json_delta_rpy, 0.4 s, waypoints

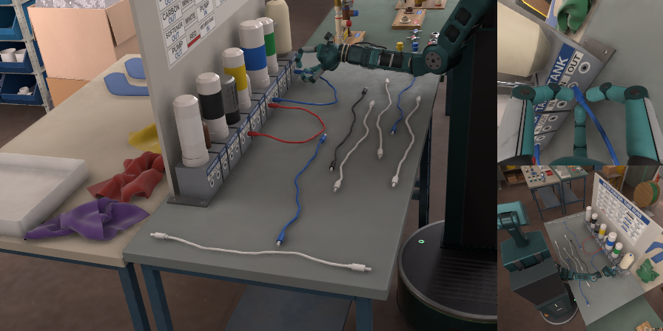R -122 -605 41, -2 -87 -50, 1 50 -87, 22, tips 0 -20 136, 17 10 136, -17 10 136. Base. Camera 1783 -37 850, -80 -34 -50, -32 94 -12

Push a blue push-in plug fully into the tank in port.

{"arm": {"position": {"x": 0.0, "y": 0.1, "z": 0.2}, "grip": 0.08, "thumb": {"thumb_x": 0.0, "thumb_y": 6.7, "thumb_z": 0.0}, "index": {"index_x": -5.1, "index_y": -2.6, "index_z": 0.1}, "middle": {"middle_x": 5.4, "middle_y": -2.8, "middle_z": 0.1}}}
